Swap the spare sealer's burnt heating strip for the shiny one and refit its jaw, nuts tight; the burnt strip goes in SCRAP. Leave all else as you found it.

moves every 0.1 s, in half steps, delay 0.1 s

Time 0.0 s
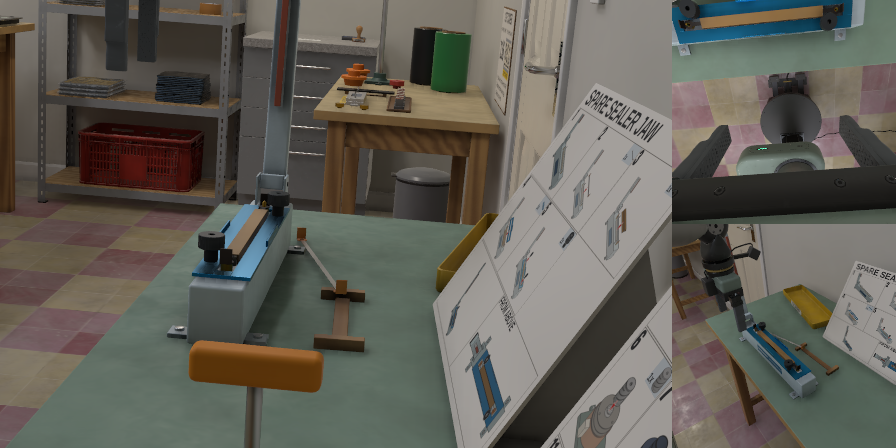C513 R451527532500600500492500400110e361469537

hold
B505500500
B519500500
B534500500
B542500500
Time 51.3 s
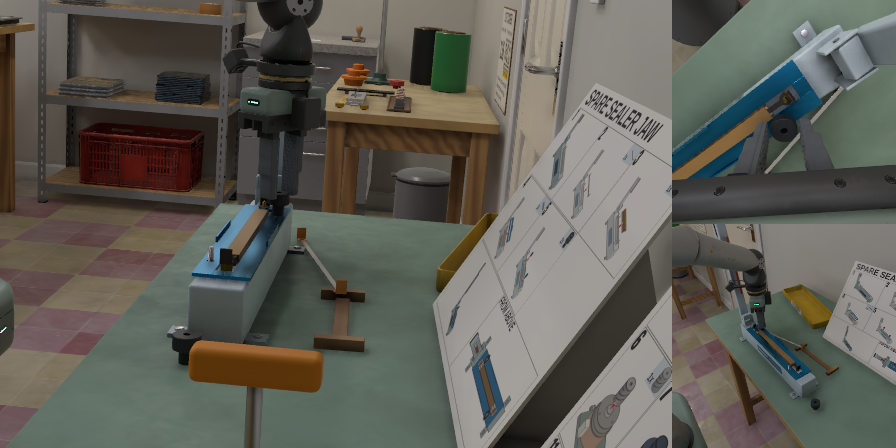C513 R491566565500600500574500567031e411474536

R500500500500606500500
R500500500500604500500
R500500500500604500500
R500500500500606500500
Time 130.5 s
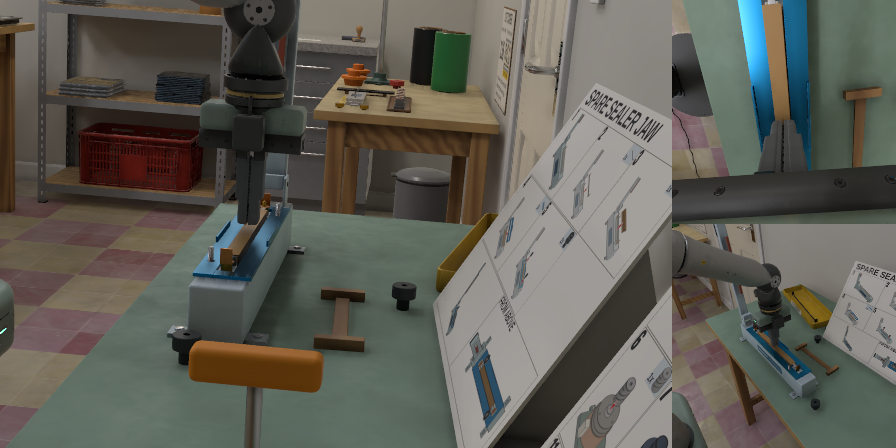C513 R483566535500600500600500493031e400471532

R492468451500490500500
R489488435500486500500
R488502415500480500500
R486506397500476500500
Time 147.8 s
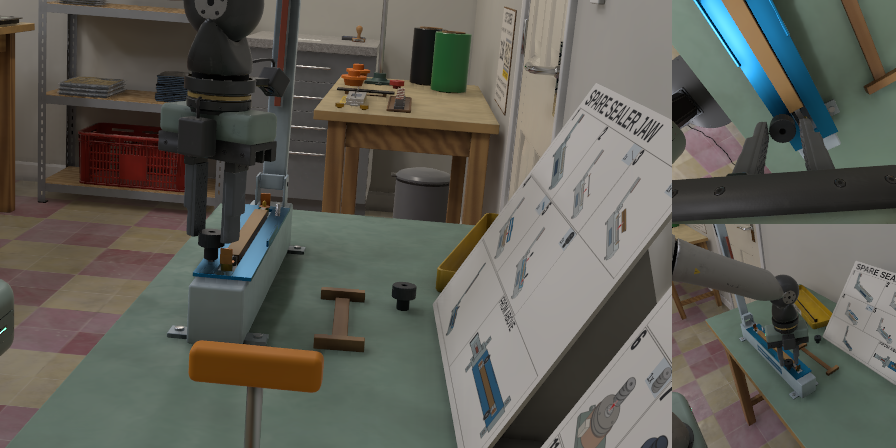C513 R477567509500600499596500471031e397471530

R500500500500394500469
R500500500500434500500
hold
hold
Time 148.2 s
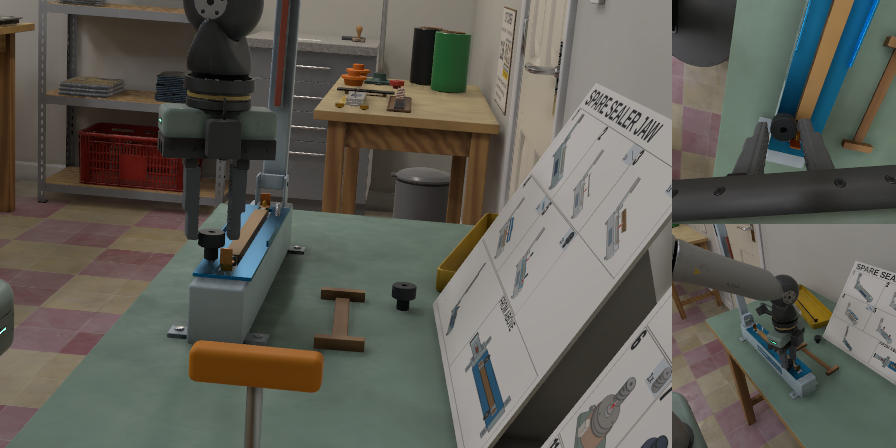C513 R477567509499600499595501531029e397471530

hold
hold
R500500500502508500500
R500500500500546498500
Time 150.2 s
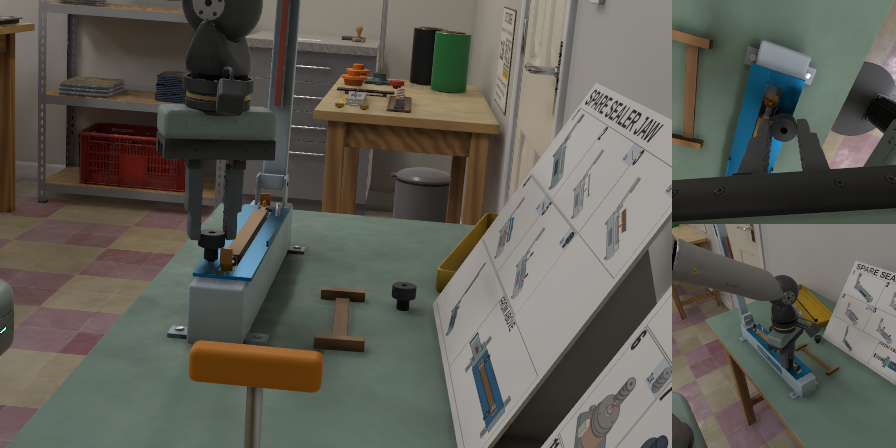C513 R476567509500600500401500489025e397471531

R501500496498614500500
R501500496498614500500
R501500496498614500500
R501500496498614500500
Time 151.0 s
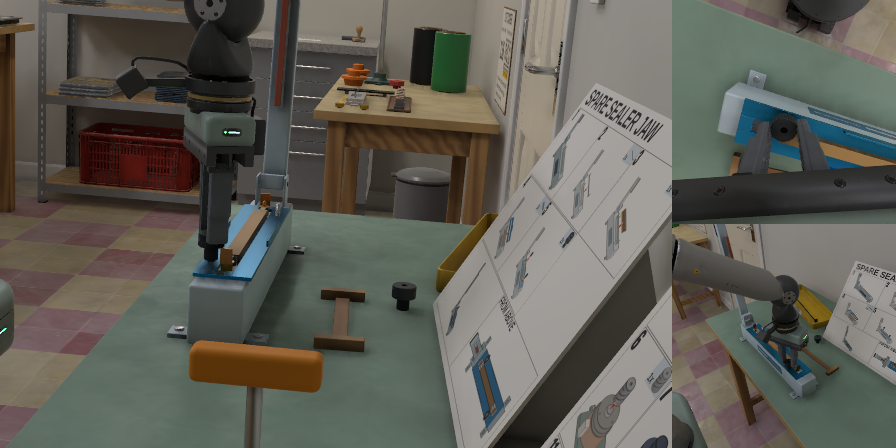C513 R477567509500600500469500595025e398471532

hold
R499500496498500500510
R499500496498500500506
hold
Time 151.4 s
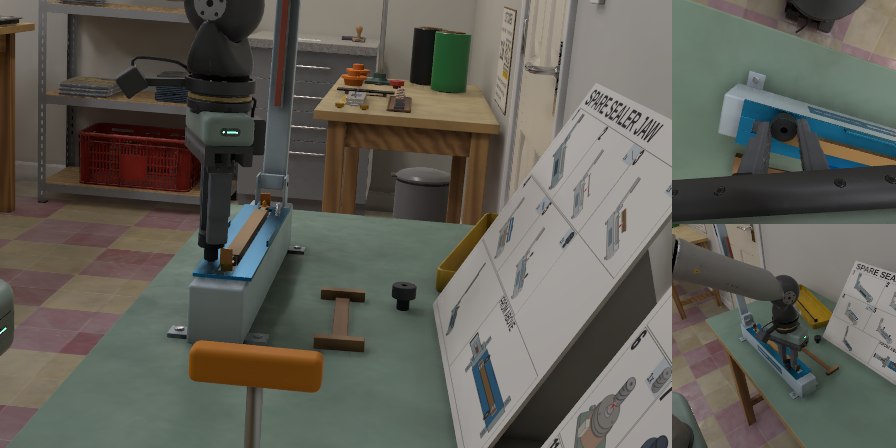C513 R477567509500600500470500595034e398471532

R500500500
R500500500500490500500
R500500500500450500500
R500500500500410500500
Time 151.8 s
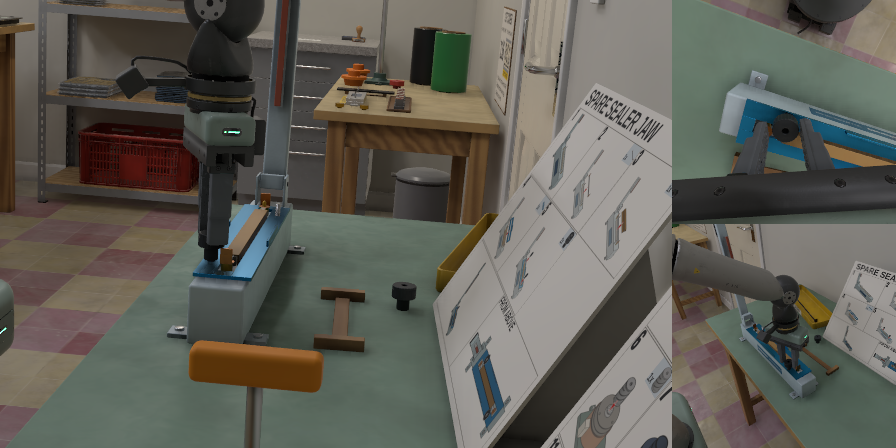C513 R477567509500600500455500589031e398471532

R500500500500392500500
R500500500500388500500
R500500500500388500500
R500500500500386502500
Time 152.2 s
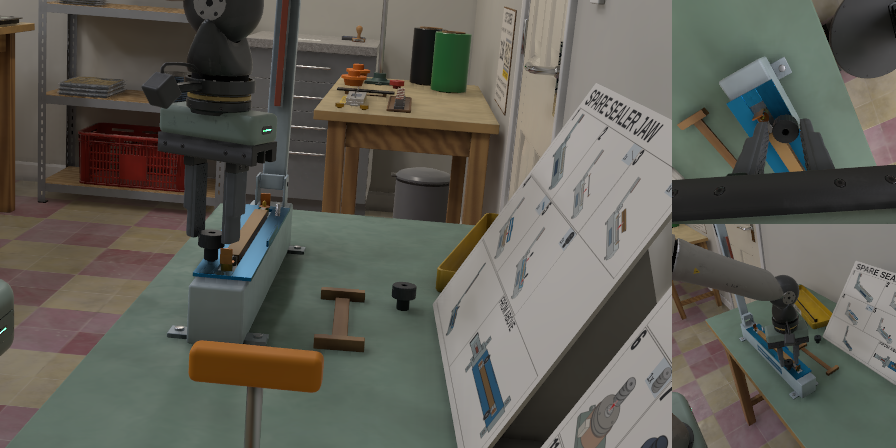C513 R477567509500600499403500526031e397471531

R500500500500386502500
R500500500500388500500
R498500500500388500500
R500500500500388502500
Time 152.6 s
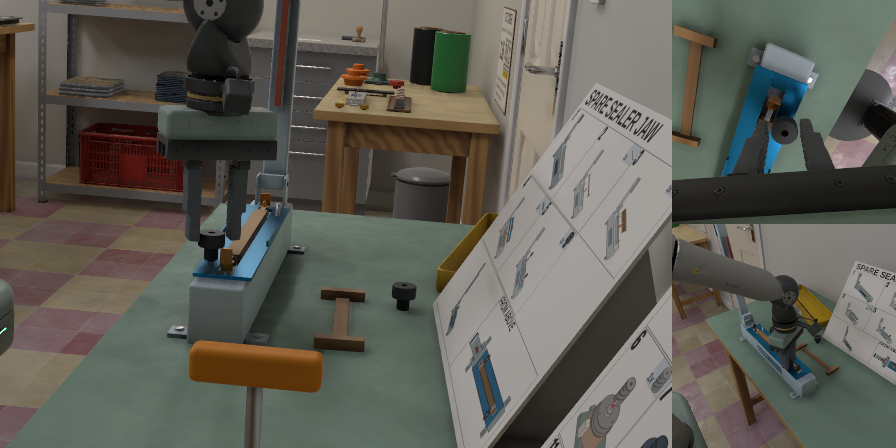C513 R477567509500600499417500444031e397471531

R500500500500386502500
R500500502500386500500
R500498500500388500500
R500500500500388502500
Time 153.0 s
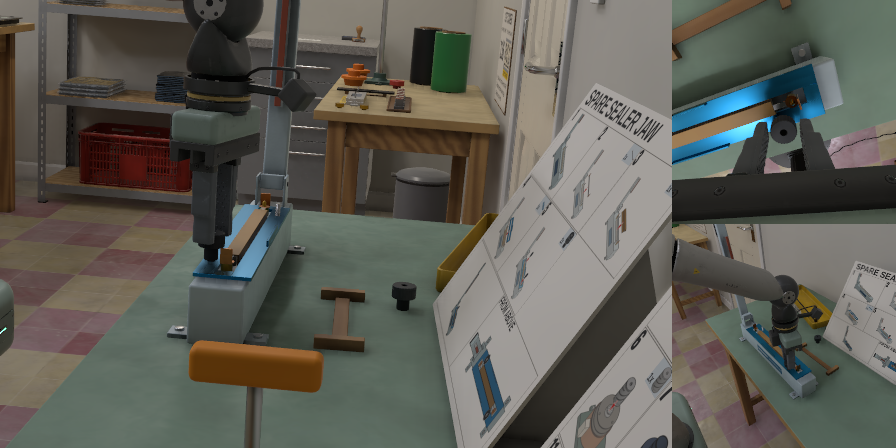C513 R477567509500600499488499401031e397471531

R500500500500386502500
R500500498500388500500
R500500500500388500500
R500500500500386500500
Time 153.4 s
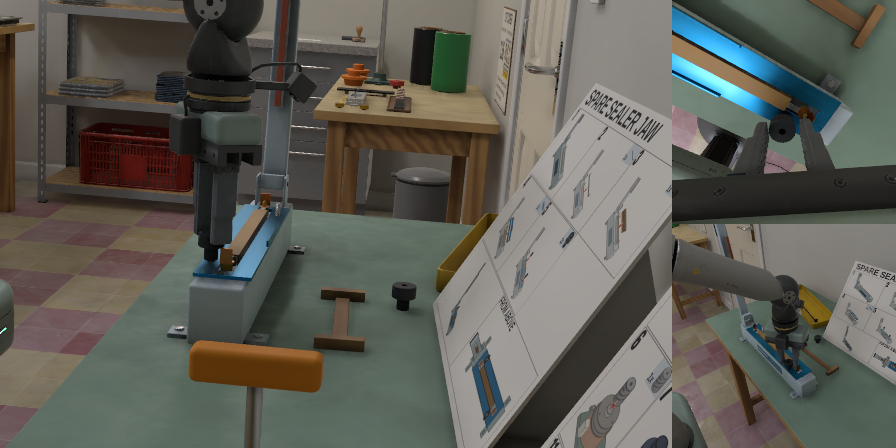C513 R477567509500600499559500419031e397471530

R500500500500386502500
R500500500500388502500
R500500500500388500500
R500498500500394500469
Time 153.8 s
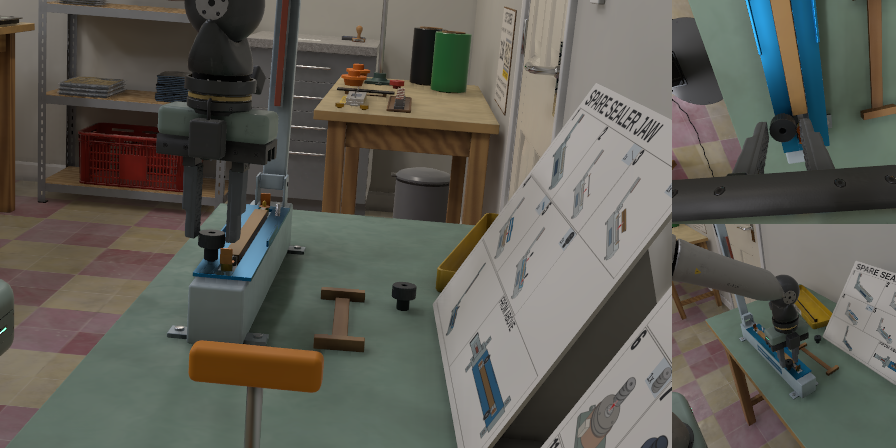C513 R477567509499600499600501492031e397471530

R500498500500434500500
R502500500
hold
R502500500500508500500
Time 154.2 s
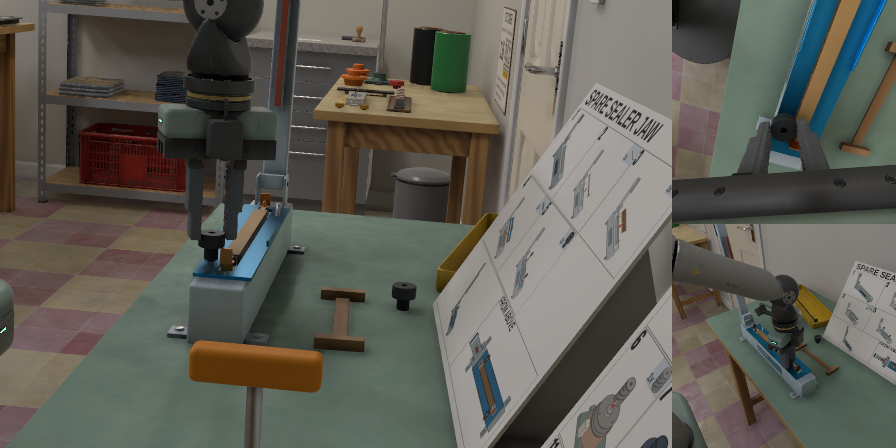C513 R477567509500600499595501531026e397471530

R502500500500548500500
R502500500500590500500
R502500500500610498500
R502500500500614498500
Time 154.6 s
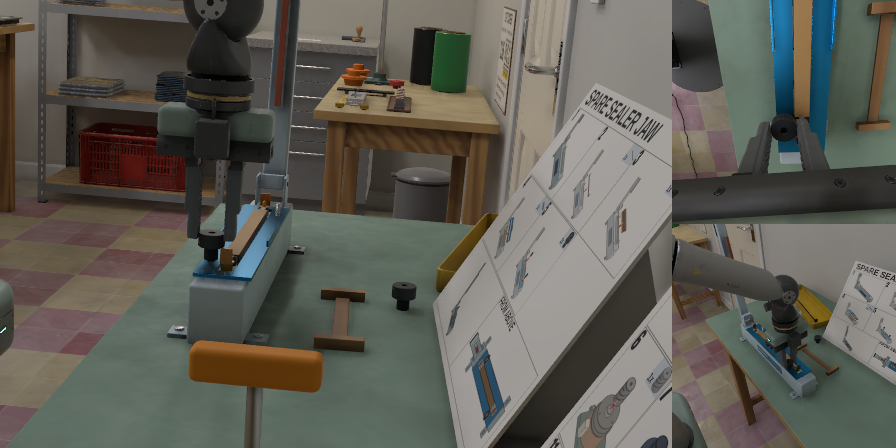C513 R476567509499600500599501487026e397471530

R502500500500616498500
R502500500500616498500
R502500500498616498500
R504500499498616498500
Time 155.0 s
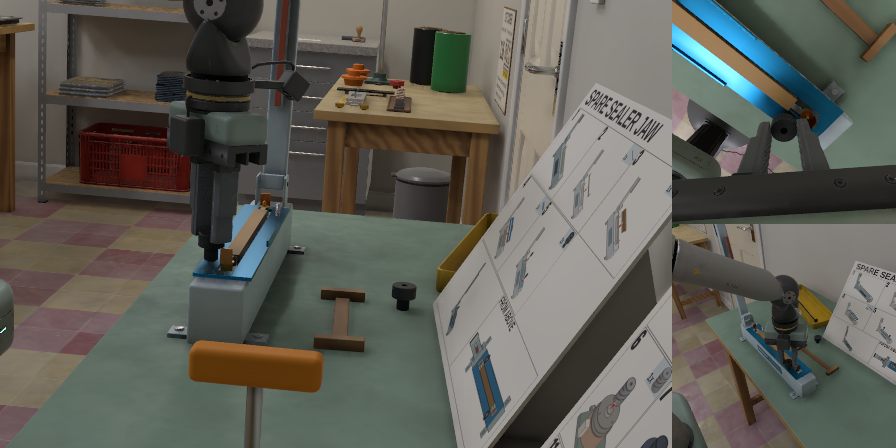C513 R476567509499600500546500411026e397471530

R504500499498616498500
R504500497498616498500
R504500497498614498500
R504500497498614498500
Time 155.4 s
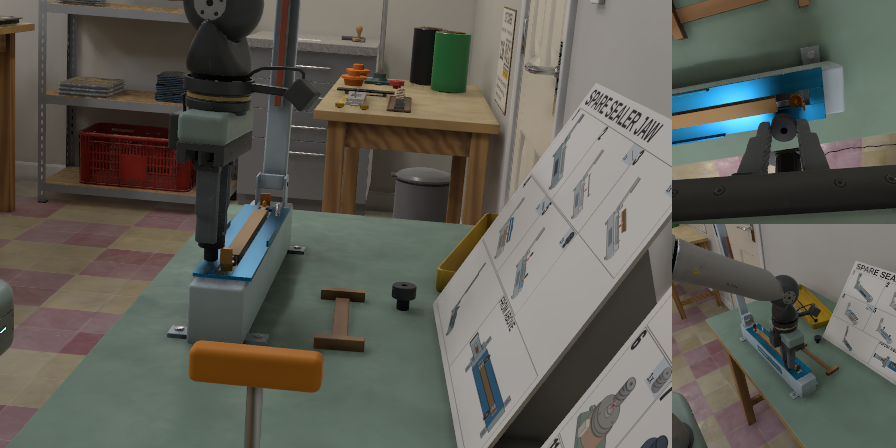C513 R476567509499600500473500404026e397471531

R504500497498616498500
R504500497498616498500
R504500497498616498500
R504500497498616500500
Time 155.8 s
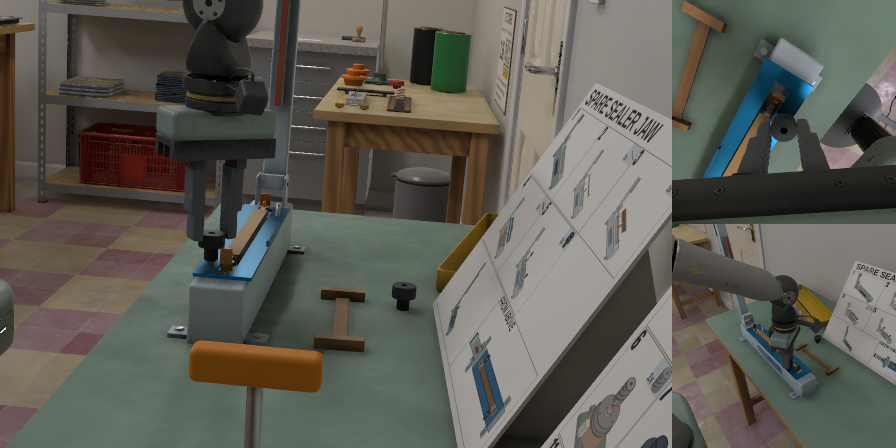C513 R476567509500600500405500467026e397471531

R501500496498616500500
R501500496498616500500
R501500496498614500500
R501500496498614500500
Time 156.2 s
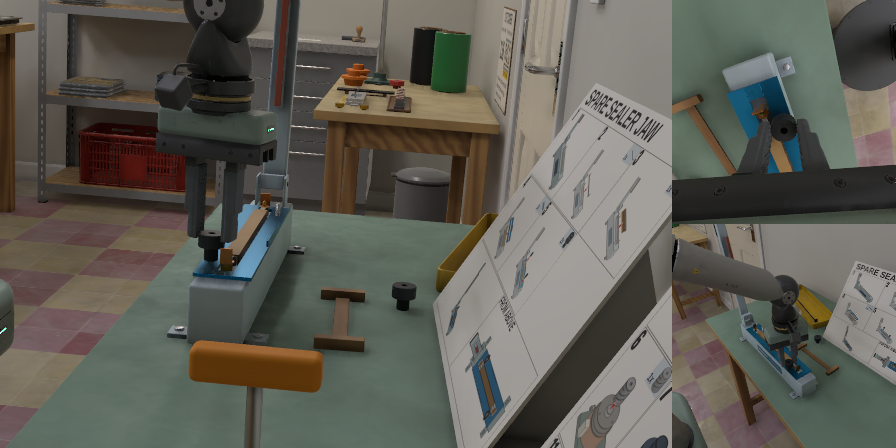C513 R477567509499600500409499540026e397471531

R501500496498616498500
R501500496498608498500
R499500496498568498500
R500500498498526500500
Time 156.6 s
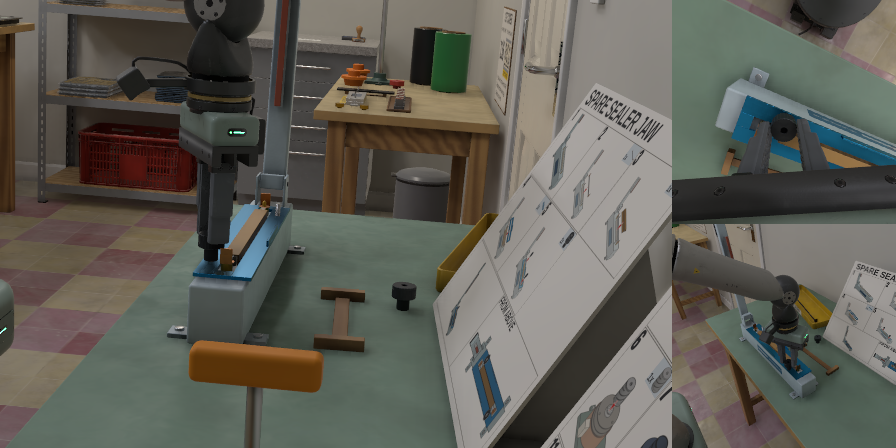C513 R477567509500600500466500594026e398471532

hold
hold
R500500498498502498510
R500500498498502498506
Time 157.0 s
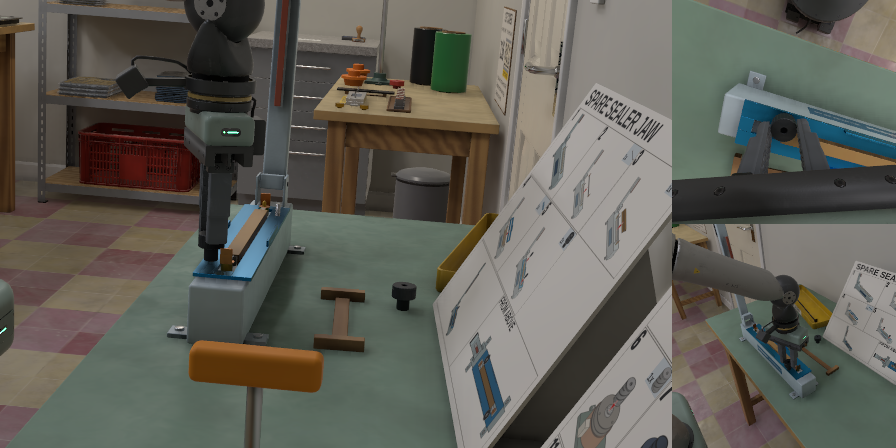C513 R477567509499600500469500595027e398471532

R500500498500492500500
R500500500500452502500
R500500500500410500500
R500500500500392500500
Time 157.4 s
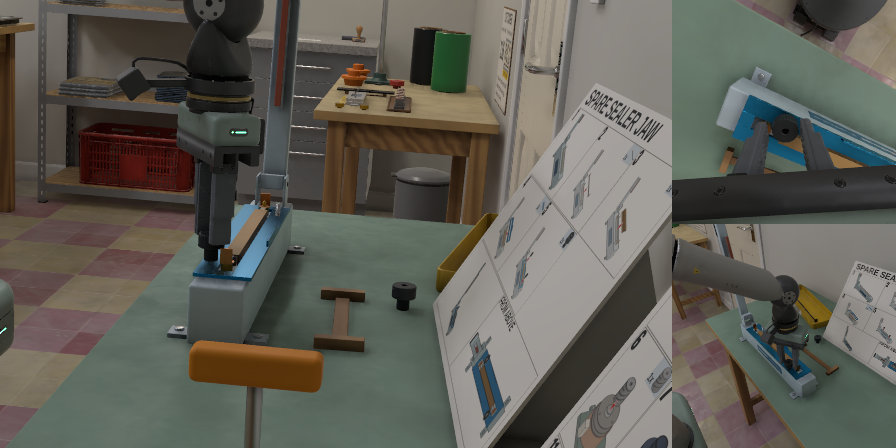C513 R477567509500600500446500584032e398471532

R500500500500388500500
R500500500500386500500
R500500500500386500500
R500500500500388502500
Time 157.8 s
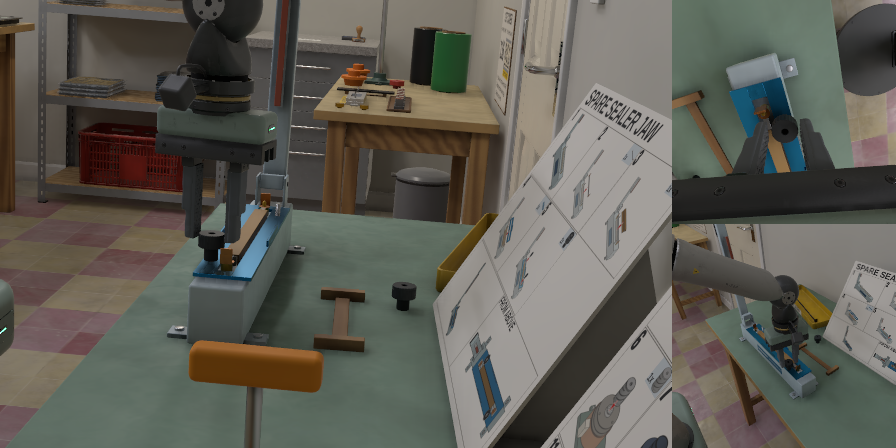C513 R477567509500600500400500505032e397471531

R500500500500388502500
R500500500500388500500
R500500500500388500500
R500500500500386500500
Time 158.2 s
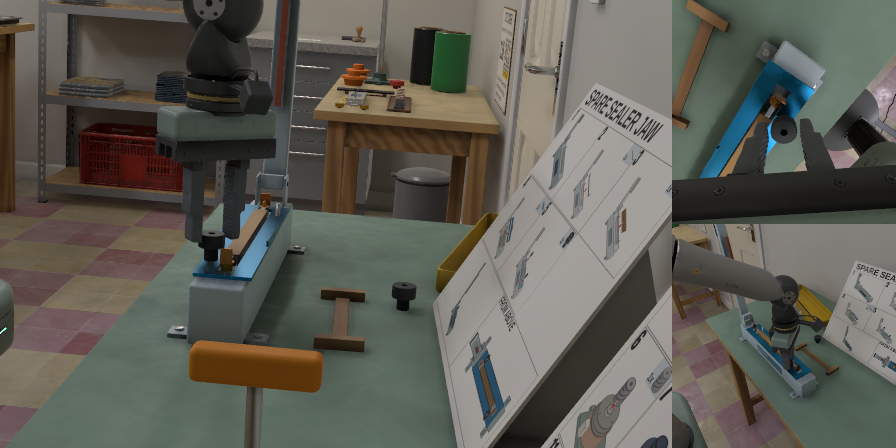C513 R477567509500600499431500428032e397471531

R500500500500386500500
R500498500500388502500
R500500500500388502500
R500500500500388500500
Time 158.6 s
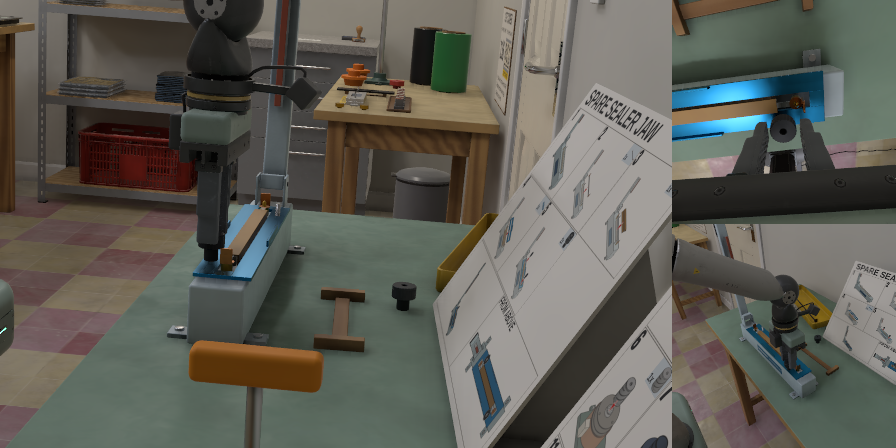C513 R477567509499600500499500400032e397471531

R500500502500386500500
R500500500500386500500
R500500500500388500500
R500498500500388500500
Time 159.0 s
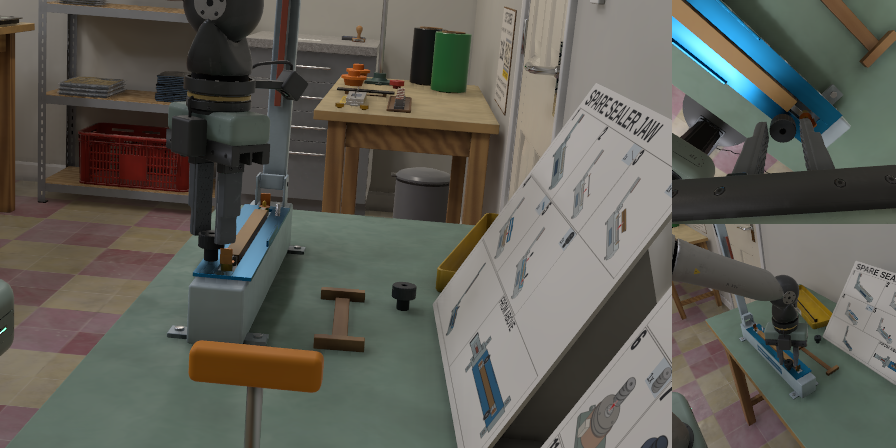C513 R477567509500600500582500442032e397471530

R500500498500386502500
R500500500500386502500
R500500500500396500468
R500500500500436500500
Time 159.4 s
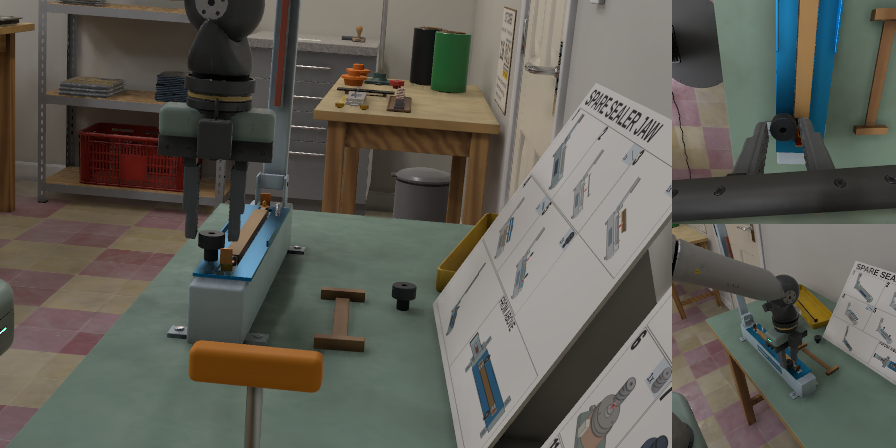C513 R477567509500600500598501522030e397471530

R500500500500478500500
R500500500500496500500
R500500500500508500500
R500500500500548500500
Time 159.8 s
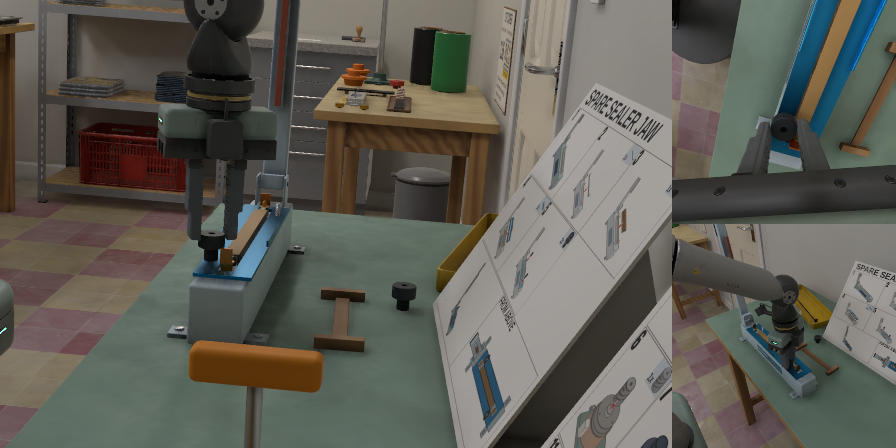C513 R477567509500600500595501531026e397471530

R500500500500590500500
R502500500500610498500
R502500500500612498500
R502500500500612498500
